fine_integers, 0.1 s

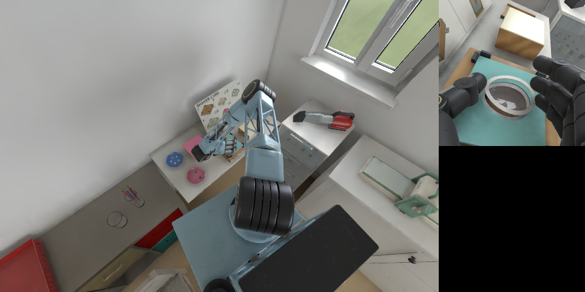R 585 -269 76, 19 -87 -45, -90 -34 27, 60, tips 0 -47 176, 30 36 178, 0 36 178, -30 46 179. Camera 0 167 1134, 46 -28 -84, -52 -85 0
58521,-26876,7627,18768,-10905,8986,5975,0,-4715,17580,3034,3588,17803,0,3589,17819,-3034,4611,17864

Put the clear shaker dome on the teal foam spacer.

58517,-26916,6983,18682,-10928,9011,5742,0,-4417,17631,3034,3592,17797,0,3594,17813,-3034,4205,17842
